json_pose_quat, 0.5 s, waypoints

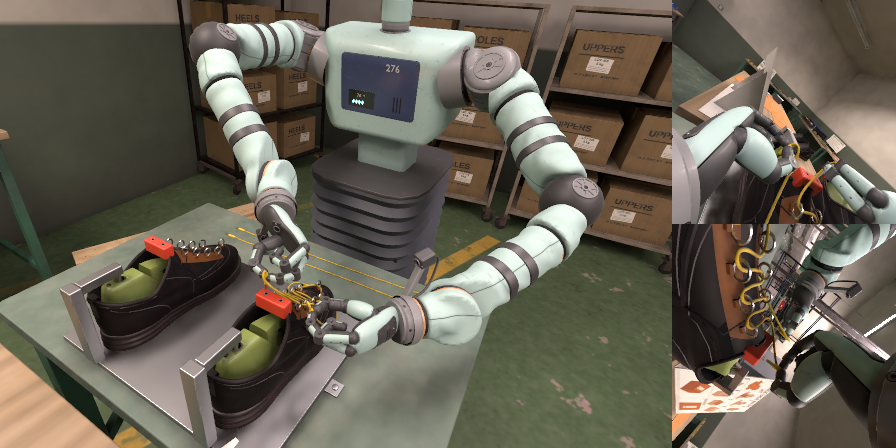R 629 100 176, 97 9 -21, -9 100 0, 0, tips 15 32 90, 17 44 91, 6 37 53. L 632 172 157, 23 -97 6, -97 -23 0, 0, tips 15 -31 90, 16 -44 92, 6 -38 54. Base. Camera 927 361 491, -76 -41 -50, -50 86 6
{"right": {"position": [0.629, 0.100, 0.176], "rotation": [0.630, -0.034, 0.776, 0.028], "gripper": 0.000, "thumb": [0.015, 0.032, 0.090], "index": [0.017, 0.044, 0.091], "middle": [0.006, 0.037, 0.053]}, "left": {"position": [0.632, 0.172, 0.157], "rotation": [0.451, 0.538, -0.425, 0.572], "gripper": 0.000, "thumb": [0.015, -0.031, 0.090], "index": [0.016, -0.044, 0.092], "middle": [0.006, -0.038, 0.054]}, "base": [0.000, 0.000, 0.000]}

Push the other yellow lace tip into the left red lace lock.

{"right": {"position": [0.629, 0.100, 0.177], "thumb": [0.017, 0.043, 0.084], "index": [0.018, 0.034, 0.084]}, "left": {"position": [0.638, 0.167, 0.156], "rotation": [0.458, 0.529, -0.413, 0.583], "thumb": [0.017, -0.044, 0.083], "index": [0.019, -0.032, 0.083]}}
